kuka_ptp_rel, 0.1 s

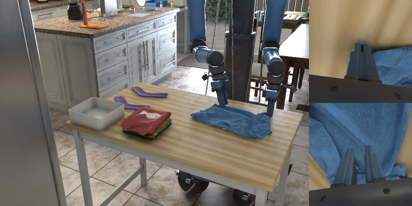R joints -35 7 94 10 -92 -44, 414 70 853, 3 24 -97, -99 16 1, 19. L joints 15 -19 112 2 -89 -105, 327 277 803, 8 -1 -100, 100 1 8, 3. Torso joints 734. Base. Camera 1814 457 1505, -80 -44 -41, -47 88 -3

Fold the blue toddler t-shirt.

R: PTP_REL {A1 -0.60, A2 -2.15, A3 2.56, A4 -1.64, A5 -1.38, A6 1.37}
R: GRIP(21.1)
L: GRIP(0.0)
